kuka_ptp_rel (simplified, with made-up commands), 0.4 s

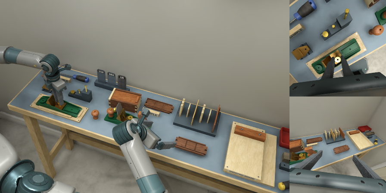R joints 58 66 -27 137 -122 105 60, 565 -415 236, 72 -15 -67, -21 -98 0, 128. L joints 87 43 -83 118 -89 96 67, 527 194 62, 0 0 -100, -13 -99 0, 25. Torso joints 664. Base. Camera -80 -747 1200, 58 38 -72, 59 -81 4

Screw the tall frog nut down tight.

R: PTP_REL {A1 -0.11, A2 0.08, A3 -0.02, A4 0.01, A5 -0.05, A6 -0.14, A7 0.02}
L: PTP_REL {A1 -0.69, A2 -0.30, A3 0.64, A4 -0.32, A5 -0.10, A6 0.67, A7 -47.40}
L: GRIP(0.0)
